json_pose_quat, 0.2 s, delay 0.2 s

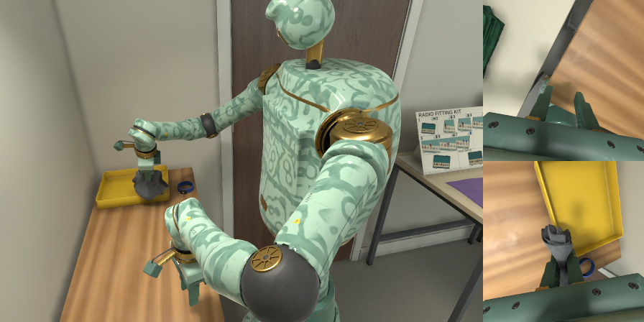R 485 -283 137, 9 -36 -93, -3 -93 36, 12. L 380 196 93, 6 0 -100, 31 -95 2, 38. Base. Camera 368 690 696, -19 -86 -48, -98 22 0
{"right": {"position": [0.485, -0.283, 0.137], "rotation": [0.184, 0.982, -0.007, 0.045], "gripper": 0.012}, "left": {"position": [0.380, 0.196, 0.093], "rotation": [0.005, 0.987, 0.156, 0.029], "gripper": 0.038}, "base": [0.000, 0.000, 0.000]}

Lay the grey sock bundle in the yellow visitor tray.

{"right": {"position": [0.498, -0.384, 0.133], "rotation": [0.190, 0.981, -0.007, 0.047], "gripper": 0.006}, "left": {"position": [0.379, 0.197, 0.093]}}
